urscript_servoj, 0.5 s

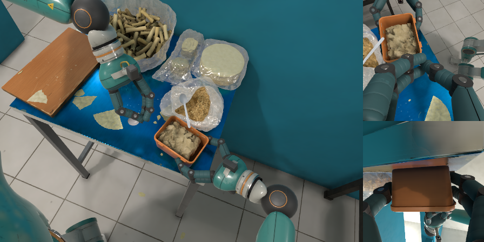R joints 84 28 -45 74 117 -69 -163, 480 136 30, -40 84 -36, -90 -43 1, 79, tips 0 -51 146, 12 43 147, -12 46 147. L joints -40 99 68 130 -53 48 -137, 381 238 115, 17 -63 -76, -96 -27 0, 0, tips 0 5 145, 12 -4 145, -12 -4 146. Torso joints 319. Camera 308 -48 629, 27 41 -87, 91 -41 9
servoj([1.4691, 0.4861, -0.7889, 1.2830, 2.0390, -1.2029, -2.8497]) # right
rq_move(95) # right
set_thumb([0.000, -0.051, 0.146]) # right
set_index([0.012, 0.043, 0.147]) # right
set_middle([-0.012, 0.046, 0.147]) # right
servoj([-0.7045, 1.7360, 1.1916, 2.2730, -0.9287, 0.8359, -2.3976]) # left
rq_move(255) # left
set_thumb([0.000, 0.005, 0.145]) # left
set_index([0.012, -0.004, 0.145]) # left
set_middle([-0.012, -0.004, 0.146]) # left
set_torso([0.319])

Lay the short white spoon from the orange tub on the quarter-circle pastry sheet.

servoj([1.4695, 0.4877, -0.7883, 1.2858, 2.0384, -1.2015, -2.8484]) # right
rq_move(125) # right
set_thumb([0.000, -0.043, 0.146]) # right
set_index([0.012, 0.035, 0.147]) # right
set_middle([-0.012, 0.034, 0.146]) # right
servoj([-0.7292, 1.5361, 1.0682, 2.2228, -0.8935, 1.0722, -2.8157]) # left
rq_move(254) # left
set_thumb([0.000, 0.001, 0.143]) # left
set_index([0.012, -0.002, 0.145]) # left
set_middle([-0.012, -0.001, 0.145]) # left
